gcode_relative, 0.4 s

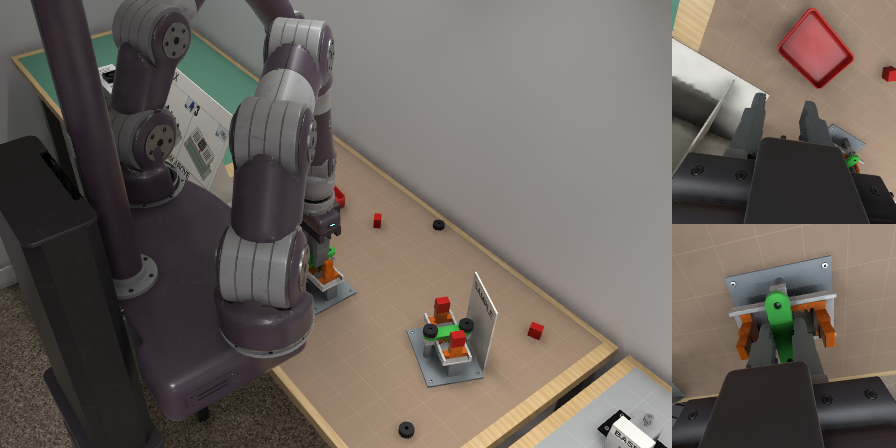R 316 53 82, 0 0 -100, -1 -100 0, 21. L 435 316 198, 0 0 -100, 40 -92 0, 38. Base. Camera -259 -756 1001, 47 60 -65, 80 -60 1

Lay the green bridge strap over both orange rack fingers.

T1 G91 G1 X0.1 Y-0.1 Z-10.9 A0.0 B0.0 C0.0 S0.2
